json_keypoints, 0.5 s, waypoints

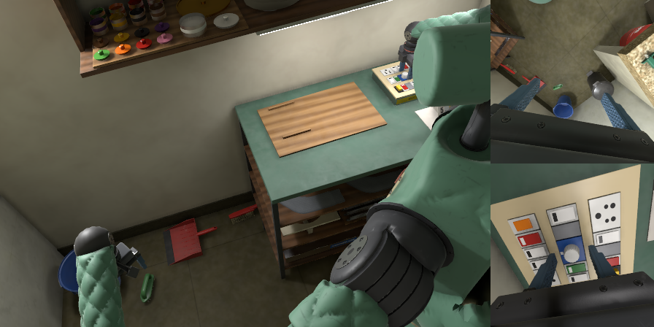R 511 -966 898, 1 0 -100, -83 56 0, 57. L 648 499 1094, 0 0 -100, 0 100 0, 110. Base. Camera 16 539 2076, 49 -43 -76, -76 -64 -12
{"right": {"points": [510.1, -966.5, 1018.2, 542.9, -987.7, 898.3, 478.8, -944.2, 898.1]}, "left": {"points": [648.6, 498.7, 1214.4, 648.4, 563.8, 1094.5, 648.3, 433.8, 1094.4]}, "base": [0.0, 0.0, 0.000]}

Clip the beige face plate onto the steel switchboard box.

{"right": {"points": [510.7, -967.5, 1060.8, 560.0, -999.9, 940.9, 462.8, -933.9, 940.7]}, "left": {"points": [649.0, 498.6, 1214.2, 648.8, 563.5, 1094.2, 648.7, 433.5, 1094.2]}}
